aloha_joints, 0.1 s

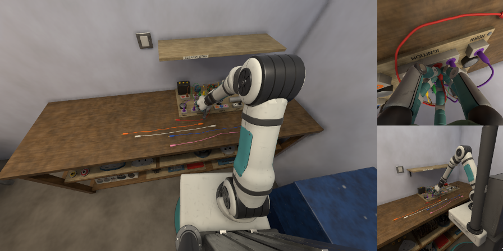R joints -3 25 116 64 16 -88, 652 91 60, 49 27 -82, 69 45 56, 6, tips 0 -12 143, 10 -2 148, 6 9 146, -7 9 145, -10 -2 148. Torso joints 587. Base. Camera 13 185 724, 58 -2 -81, -3 -100 0
[-0.045, 0.435, 2.029, 1.116, 0.284, -1.543, 0.04, 0.000, -0.012, 0.143, 0.010, -0.002, 0.148, 0.006, 0.009, 0.146, -0.007, 0.009, 0.145, -0.010, -0.002, 0.148, 0.587, 0.000, 0.000, 0.000]

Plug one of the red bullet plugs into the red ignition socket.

[-0.047, 0.459, 2.020, 1.155, 0.276, -1.583, 0.15, 0.000, 0.009, 0.128, -0.030, 0.009, 0.110, -0.015, -0.021, 0.113, 0.014, -0.019, 0.115, 0.030, 0.010, 0.110, 0.587, 0.000, 0.000, 0.000]
